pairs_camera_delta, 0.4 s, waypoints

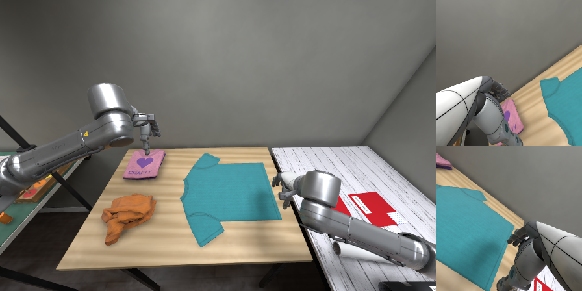R 240 193 615, 0 76 65, -3 -65 76, 81, tips 11 6 135, 25 101 136, 6 105 135, -11 104 131. L -246 -13 591, 0 76 64, 3 64 -76, 89, tips 10 0 135, 25 -105 136, 6 -106 135, -11 -106 131. Base. Camera 675, 0 -76 -65

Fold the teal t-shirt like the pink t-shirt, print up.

R: position x=+0 y=+9 z=+5 grip=-2 thumb thumb_x=-1 thumb_y=+0 thumb_z=-1 index index_x=+0 index_y=-2 index_z=+0 middle middle_x=+0 middle_y=-4 middle_z=+0 ring ring_x=+0 ring_y=-6 ring_z=+0 | L: position x=+27 y=+50 z=+21 rotation rx=+0.0 ry=+0.1 rz=+0.0 grip=-22 thumb thumb_x=+1 thumb_y=-18 thumb_z=-1 index index_x=+0 index_y=+12 index_z=+0 middle middle_x=+0 middle_y=+10 middle_z=+0 ring ring_x=+0 ring_y=+6 ring_z=+0 | base forward=+0 left=+0 turn_left=+0.0
